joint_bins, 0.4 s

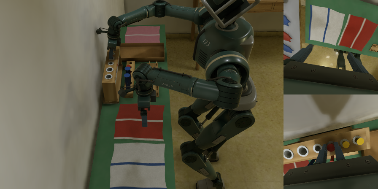R joints 87 31 -84 73 -101 84 -139, 607 -189 185, 21 1 -98, 1 -100 -1, 23. L joints -20 120 26 108 117 -85 28, 394 367 301, 0 0 -100, 0 -100 0, 110. Torso joints 347. Base. Camera 346 1184 1195, 5 -72 -69, -100 -3 -4

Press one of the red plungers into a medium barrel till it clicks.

128 128 128 128 128 128 128 35 128 128 128 128 128 128 128 255 128 128 128 128
